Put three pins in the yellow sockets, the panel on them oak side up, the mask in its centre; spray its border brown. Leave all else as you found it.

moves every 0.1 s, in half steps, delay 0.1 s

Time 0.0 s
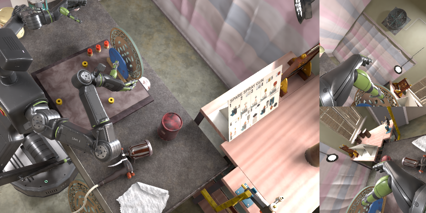C561 R519801444547530583575536445096t515488623i521606624m504606625r487607622l472604602e505805356 L464799523599509491491509401096t515512623i521394624m504394625r487393622l472396602e384848549

R497498500 L497498500
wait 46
E501504
E506520
E512541
E515552
E513543
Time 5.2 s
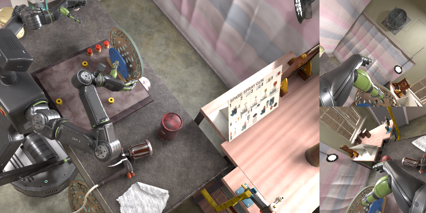C561 R519801444547530583575536445096t515488623i521606624m504606625r487607622l472604602e505805356 L464799523599509491491509401096t515512623i521394624m504394625r487393622l472396602e384848549

hold
hold
hold
hold
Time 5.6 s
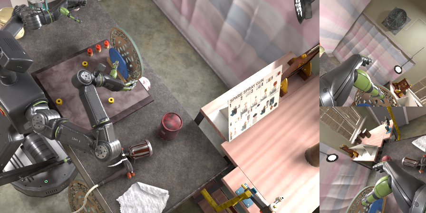C561 R519801444547530583575536445096t515488623i521606624m504606625r487607622l472604602e505805356 L464799523599509491491509401096t515512623i521394624m504394625r487393622l472396602e384848549

hold
hold
hold
hold
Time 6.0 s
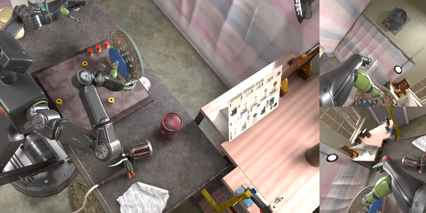C561 R519801444547530583575536445096t515488623i521606624m504606625r487607622l472604602e505805356 L464799523599509491491509401096t515512623i521394624m504394625r487393622l472396602e384848549

R497492497 L496494499
R497480497e500482500 L496480499e500482500
R497462500e500464500 L499462499e500464500
R497450500e500454500 L499450499e503454500
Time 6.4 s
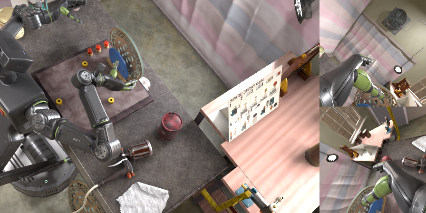C561 R519799444547530583575536445096t515488623i521606624m504606625r487607622l472604602e505804356 L464797523599510491491509401096t515512623i521394624m504394625r487393622l472396602e384846549

R497448500e499454501 L497450500e503454500
R497450500e499456501 L496450499e503454500
R496462499e500462500 L496462499e497462500
R496478499e500474497 L496478499e493478499
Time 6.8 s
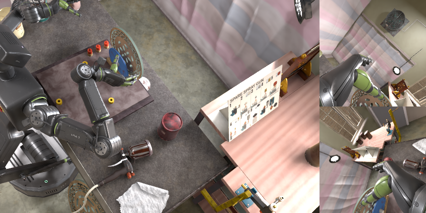C561 R519788444547530583575536445096t515488623i521606624m504606625r487607622l472604602e505794357 L464787523599510491491509401096t515512623i521394624m504394625r487393622l472396602e385836549

hold
hold
hold
hold
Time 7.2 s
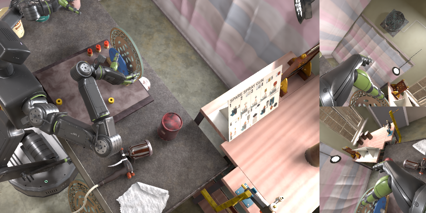C561 R519786444547530583575536445096t515488623i521606624m504606625r487607622l472604602e505791356 L464784522599510491491509401096t515512623i521394624m504394625r487393622l472396602e384833549

hold
hold
B497499499
B488495494
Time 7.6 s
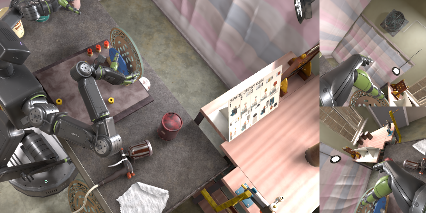C561 R519786444547530583575536445096t515488623i521606624m504606625r487607622l472604602e505791356 L464784522599509491491509401096t515512623i521394624m504394625r487393622l472396602e384833549

B473489487
B460483480
B453481477
B454481478
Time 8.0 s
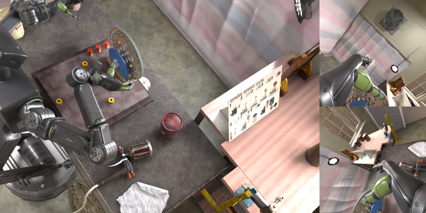C561 R515786432549531581573536442096t515488623i521606624m504606625r487607622l472604602e498791343 L463785512599509488487508401096t515512623i521394624m504394625r487393622l472396602e384833540

B462484482
B475490488
hold
hold
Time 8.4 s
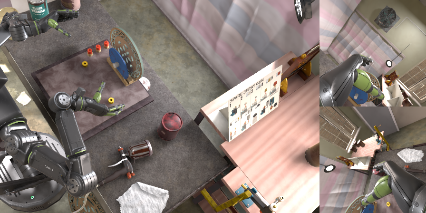C561 R506785405554529579570537439096t515488623i521606624m504606625r487607622l472604602e485790322 L458783488598509483482510402096t515512623i521394624m504394625r487393622l472396602e382833524

L506504515
hold
hold
hold
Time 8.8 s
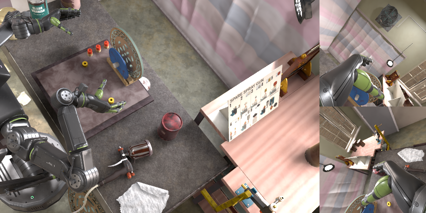C561 R508786410554531579570536438096t515488623i521606624m504606625r487607622l472604602e486791322 L460785493598510483482508402096t515512623i521394624m504394625r487393622l472396602e382833524

hold
hold
hold
hold
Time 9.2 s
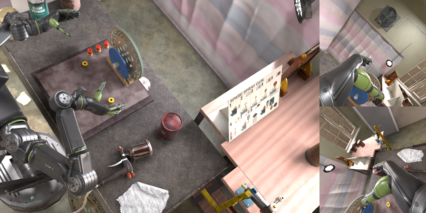C561 R507786407554530579570536438096t515488623i521606624m504606625r487607622l472604602e485791321 L459784490598509483482509402096t515512623i521394624m504394625r487393622l472396602e382833524

hold
hold
hold
hold
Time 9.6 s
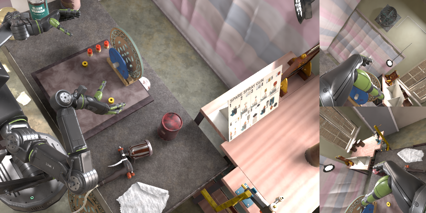C561 R507786408554530579570536438096t515488623i521606624m504606625r487607622l472604602e485791322 L459784491598510483482509402096t515512623i521394624m504394625r487393622l472396602e382833524

hold
hold
hold
hold
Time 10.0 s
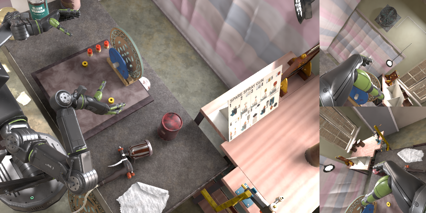C561 R507786408554530579570536438096t515488623i521606624m504606625r487607622l472604602e485791322 L459784491598509483482509402096t515512623i521394624m504394625r487393622l472396602e382833524

hold
hold
hold
hold
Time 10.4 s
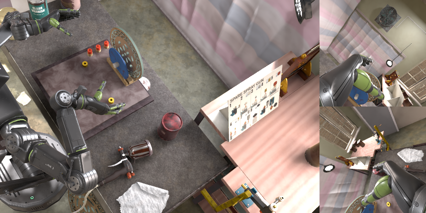C561 R507786408554530579570536438096t515488623i521606624m504606625r487607622l472604602e485791322 L459784491598509483482509402096t515512623i521394624m504394625r487393622l472396602e382833524

hold
hold
hold
R508492509500494497500 L500506507504504505500
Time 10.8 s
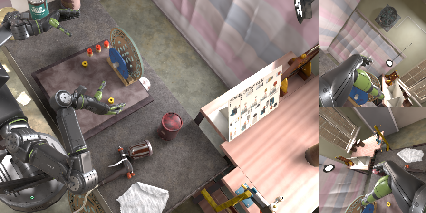C561 R507786408554530579570536438096t515488623i521606624m504606625r487607622l472604602e485791322 L459784491598509483482509402096t515512623i521394624m504394625r487393622l472396602e382833524

R520484520500486493500 L501516516510508510500
R534476531498480489500 L502528527514512515500
R543472540499474484500 L505536534517514520500
R548470543500470483500 L507540538519516524500
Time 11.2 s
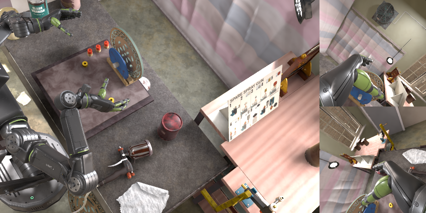C561 R511783412548528583577533445096t515488623i521606624m504606625r487607622l472604602e486792321 L460788493596517478476514404096t515512623i521394624m504394625r487393622l472396602e375835526

R551474546500470483500 L507542538521518526500
R555480546500468483500 L507542538521518526500
R556490549499468482500 L507544538522518524500
R554504548499468482500 L510544537522518524500
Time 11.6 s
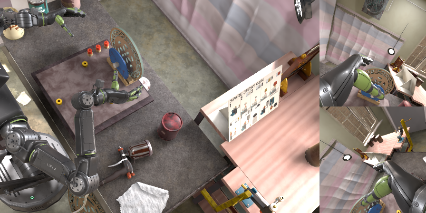C561 R522778422531524592590523464096t515488623i521606624m504606625r487607622l472604602e487796321 L462798501588538471461522411096t515512623i521394624m504394625r487393622l472396602e362835528

R552518547500468483500e506514505 L510544537521518526500
R552538547500468483500 L508542536521518526500
R551558546500470483500 L508542536521518526500
R544578541499474484500 L510542537521518526500
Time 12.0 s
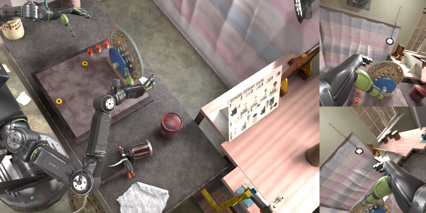C561 R533781433511522597599510486096t515488623i521606624m504606625r487607622l472604602e489800322 L464809509574558467444526421096t515512623i521394624m504394625r487393622l472396602e356832529

R538590533500478487500 L511544536522518524500
R528596526500482490500 L510544533522518524500
R523600522500484493500 L509544534522518527500
R522598521500484493500 L509544534521518526500
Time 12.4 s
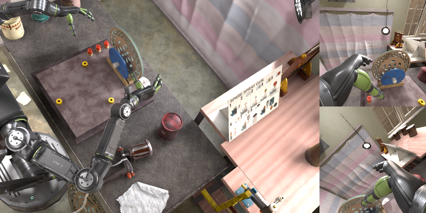C561 R542800441497522597600500503096t515488623i521606624m504606625r487607622l472604602e491807325 L466820517557576469430526434096t515512623i521394624m504394625r487393622l472396602e357831529

R523600522499484492500 L510544533522518524500
R522598524499486492500 L510544533522518524500
R523596522500486493500 L511546536521518526500
R520588520499486494500 L511546536521518526500
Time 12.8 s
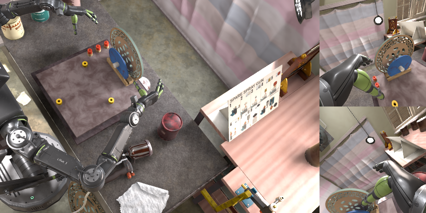C561 R547821446487523596599494515096t515488623i521606624m504606625r487607622l472604602e494813329 L468830525538589475417521448096t515512623i521394624m504394625r487393622l472396602e362829529

R515572516499488494500 L510546533524518525500
R510548513499492494500 L509544532522518524500
R505534506500496497500 L509544532522518524500
R502516501 L508540529520516523500e534488495
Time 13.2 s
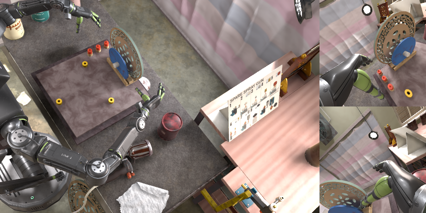C561 R551838450479524595597490524096t515488623i521606624m504606625r487607622l472604602e497817337 L470841533517598486408511463096t515512623i521394624m504394625r487393622l472396602e369828528

L506536525517514520500
L504524518512510514500
L502516511508506509500
R497496500 L500506507
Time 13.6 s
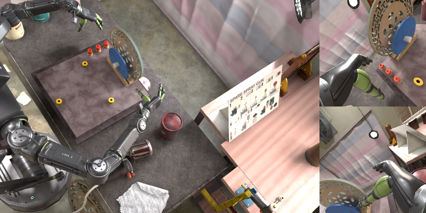C561 R552840451478524595596490524096t515488623i521606624m504606625r487607622l472604602e497818338 L472849539501600498403501474096t515512623i521394624m504394625r487393622l472396602e376826527

hold
L498498499
hold
hold
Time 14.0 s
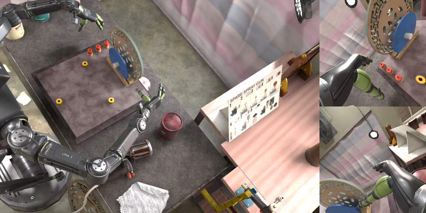C561 R552840451479524595596490524096t515488623i521606624m504606625r487607622l472604602e497818338 L472850540500600500403500475096t515512623i521394624m504394625r487393622l472396602e377826527

hold
R496496499 L497498498
L497496498
R496496499 L496496499
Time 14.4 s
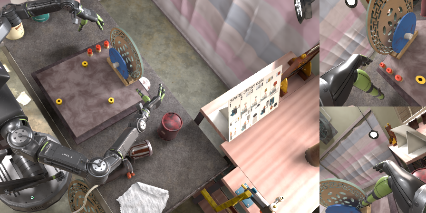C561 R551840451478524595596490524096t515488623i521606624m504606625r487607622l472604602e497818338 L472850540500600499403500475096t515512623i521394624m504394625r487393622l472396602e377826527

R496496499
hold
hold
hold
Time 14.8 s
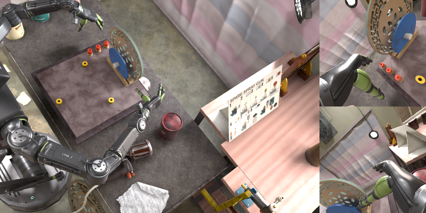C561 R551840451479524595597490524096t515488623i521606624m504606625r487607622l472604602e497818337 L472850540500600499403500475096t515512623i521394624m504394625r487393622l472396602e376826527

hold
hold
hold
hold
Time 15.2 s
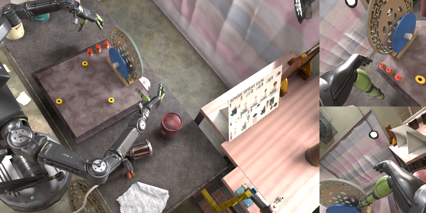C561 R551840451479524595597490524096t515488623i521606624m504606625r487607622l472604602e497818337 L472850540500600499403500475096t515512623i521394624m504394625r487393622l472396602e376826527

hold
hold
hold
hold
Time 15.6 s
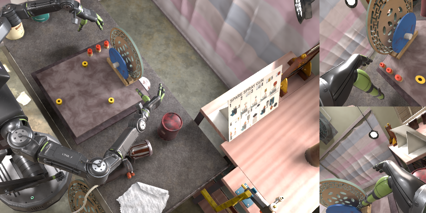C561 R551840451479524595597490524096t515488623i521606624m504606625r487607622l472604602e497818337 L472850540500600499403500475096t515512623i521394624m504394625r487393622l472396602e376826527

hold
hold
hold
hold
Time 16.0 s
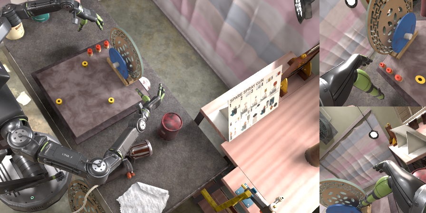C561 R551840451479524595597490524096t515488623i521606624m504606625r487607622l472604602e497818337 L472850540500600499403500475096t515512623i521394624m504394625r487393622l472396602e376826527

hold
hold
hold
hold
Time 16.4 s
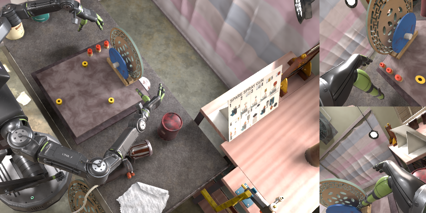C561 R551840451479524595596490524096t515488623i521606624m504606625r487607622l472604602e497818337 L472850540500600499403500475096t515512623i521394624m504394625r487393622l472396602e376826527

hold
hold
hold
hold
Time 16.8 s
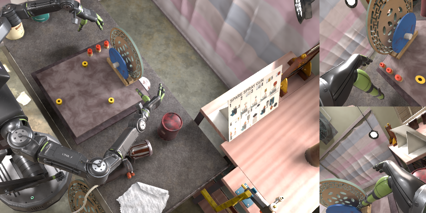C561 R551840451479524595596490524096t515488623i521606624m504606625r487607622l472604602e497818337 L472850540500600499403500475096t515512623i521394624m504394625r487393622l472396602e376826527

hold
hold
hold
hold
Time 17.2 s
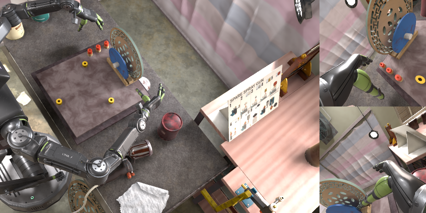C561 R551840451479524595596490524096t515488623i521606624m504606625r487607622l472604602e497818337 L472850540500600499403500475096t515512623i521394624m504394625r487393622l472396602e376826527

hold
hold
hold
hold
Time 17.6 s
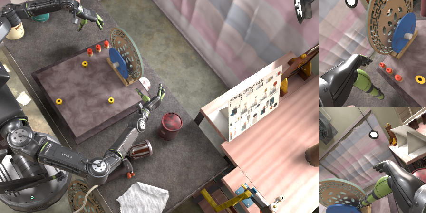C561 R551840451479524595597490524096t515488623i521606624m504606625r487607622l472604602e497818337 L472850540500600499403500475096t515512623i521394624m504394625r487393622l472396602e376826527

hold
hold
hold
hold
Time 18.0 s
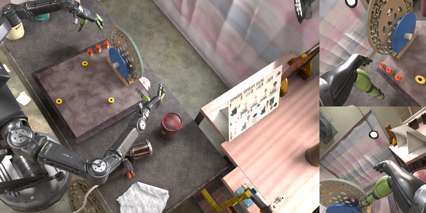C561 R551840451479524595597490524096t515488623i521606624m504606625r487607622l472604602e497818337 L472850540500600499403500475096t515512623i521394624m504394625r487393622l472396602e376826527

hold
hold
hold
hold
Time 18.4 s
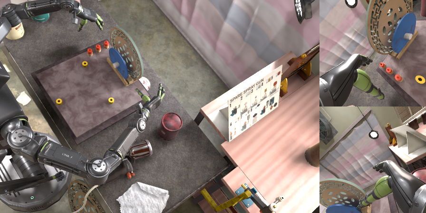C561 R551840451479524595597490524096t515488623i521606624m504606625r487607622l472604602e497818337 L472850540500600499403500475096t515512623i521394624m504394625r487393622l472396602e376826527

hold
hold
hold
hold
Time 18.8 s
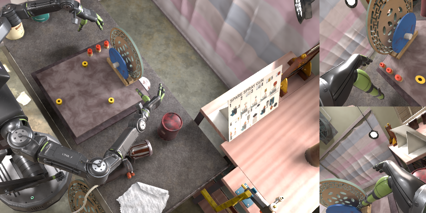C561 R551840451479524595596490524096t515488623i521606624m504606625r487607622l472604602e497818337 L472850540500600499403500475096t515512623i521394624m504394625r487393622l472396602e376826527

hold
hold
hold
hold
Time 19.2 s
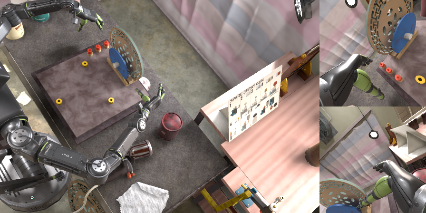C561 R551840451479524595596490524096t515488623i521606624m504606625r487607622l472604602e497818337 L472850540500600499403500475096t515512623i521394624m504394625r487393622l472396602e376826527

hold
hold
hold
hold
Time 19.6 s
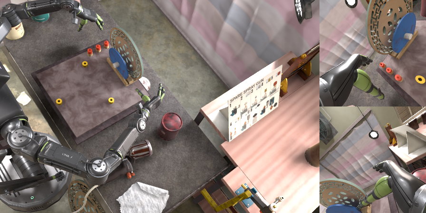C561 R551840451479524595597490524096t515488623i521606624m504606625r487607622l472604602e497818337 L472850540500600499403500475096t515512623i521394624m504394625r487393622l472396602e376826527

hold
hold
hold
hold
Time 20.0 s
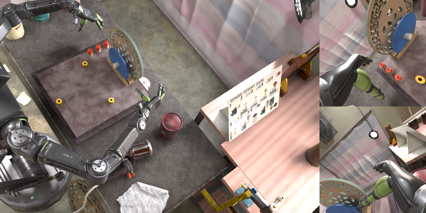C561 R551840451479524595597490524096t515488623i521606624m504606625r487607622l472604602e497818337 L472850540500600499403500475096t515512623i521394624m504394625r487393622l472396602e376826527

hold
hold
hold
hold
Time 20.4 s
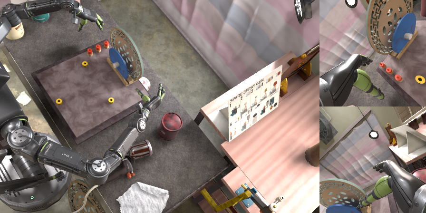C561 R551840451479524595597490524096t515488623i521606624m504606625r487607622l472604602e497818337 L472850540500600499403500475096t515512623i521394624m504394625r487393622l472396602e376826527

hold
hold
L507504508t500489501i500511501m500512500r500512500l500509504
L516510515
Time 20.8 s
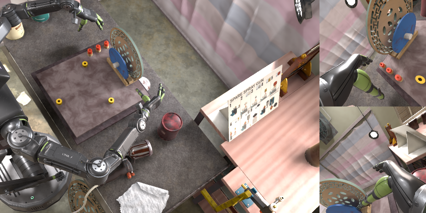C561 R551840451479524595597490524096t515488623i521606624m504606625r487607622l472604602e497818337 L472850540500600499403500475096t515512623i521394624m504394625r487393622l472396602e376826527

L521512518t500486501i500513500m500512500r500511500l500506503
L521512518t500488500i500511500m500512500r500512500l501508503
L521514518t500488500i500512500m500512500r500512500l501514503
L521514518501502498500t500488500i500512500m500512500r500512500l500516502
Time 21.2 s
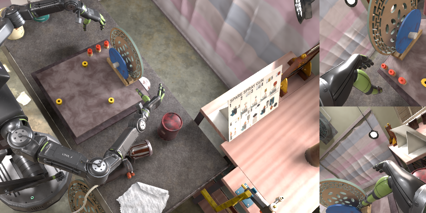C561 R551840451479524595597490524096t515488623i521606624m504606625r487607622l472604602e497818337 L476853543500600499403500475070t515496625i521411625m504410625r488409622l472406607e381826526

L521512518t499500500i500502500m500503500r500506500l500506500
L520512517t500492500i500503500m500502500r500506500l500503500
L521514516t500498500i500504500m500505500r500504500l500502500
L522516511500502500500t500497500m500505500
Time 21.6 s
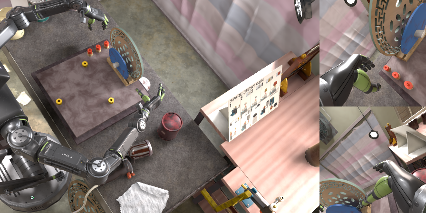C561 R551840451479524595597490524096t515488623i521606624m504606625r487607622l472604602e497818337 L482856547500600499403500476053t515487625i521420626m504419625r488421622l472419609e387826524

L522518504t500496500m500501500
L520518500500502500500t501483497i500508499m500503499r500501500
L518520496t500496499i500503499m500502499
L517520490501504498500t500504500i500499500m500501500
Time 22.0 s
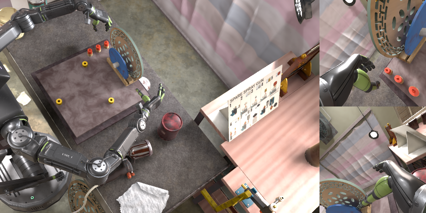C561 R551840451479524595597490524096t515488623i521606624m504606625r487607622l472604602e497818337 L487860549500600499403500477038t515478624i521426625m504424625r488424622l472422609e393827521

L515520486
L512518484500504500500t500504501
L509518482500504500500i500499500
L510516480500504500500
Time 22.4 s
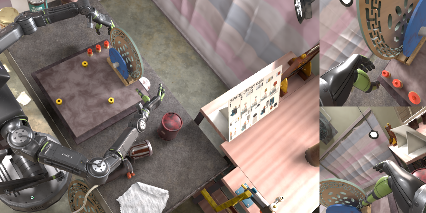C561 R551840451479524595597490524096t515488623i521606624m504606625r487607622l472604602e497818337 L491865547500600499402500480041t515482624i521425625m504424625r488424622l472422609e396828519

L509514482500504500500
L508512483
L502508491501502498500
hold
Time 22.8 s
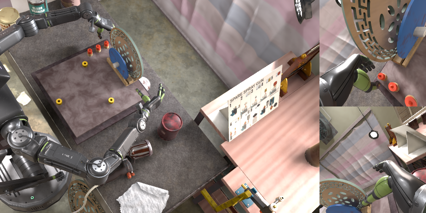C561 R551840451479524595597490524096t515488623i521606624m504606625r487607622l472604602e497818337 L493868543500600499402500482042t515482625i521425625m504424625r488424622l472422609e398830517

L496498499500500500500
L496496499
hold
hold
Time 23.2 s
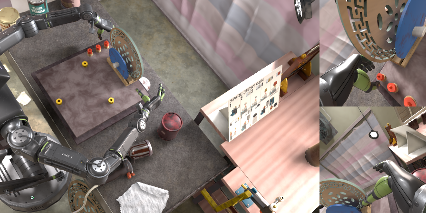C561 R551840451479524595596490524096t515488623i521606624m504606625r487607622l472604602e497818337 L493869542500600500402500483042t515482625i521425625m504424625r488424622l472422609e397831517

hold
hold
hold
hold
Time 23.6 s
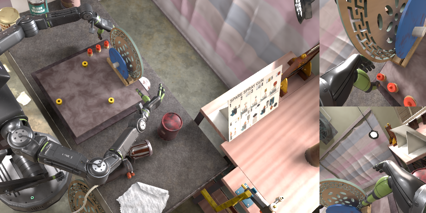C561 R551840451479524595597490524096t515488623i521606624m504606625r487607622l472604602e497818337 L493869542500600500402500483042t515482625i521425625m504424625r488424622l472422609e397831517

hold
hold
hold
hold
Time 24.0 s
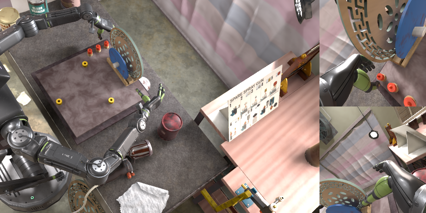C561 R551840451479524595597490524096t515488623i521606624m504606625r487607622l472604602e497818337 L493869542500600500402500483042t515482625i521425625m504424625r488424622l472422609e397831517

L496516502
L496534502
L497546500
L498546499t500493500i500505500m500506500r500506500l500506500
